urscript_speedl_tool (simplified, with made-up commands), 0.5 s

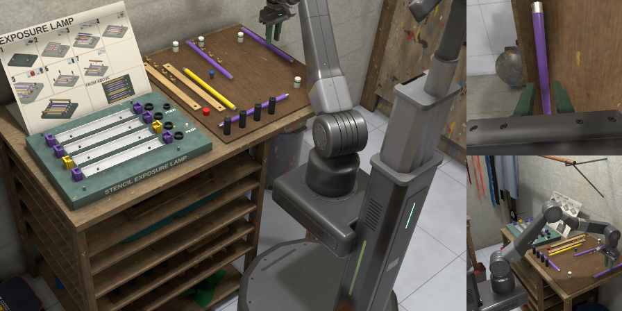R 198 1080 1905, 1 100 0, -78 0 -63, 29. Base. Camera 1135, 3 65 76, 100 -5 0

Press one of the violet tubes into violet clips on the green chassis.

speedl(in_tool([-0.043, -0.001, 0.059, -0.01, -0.01, 0.02]), a=5)
rq_move(188)
set_base([0.000, 0.000, 0.000])
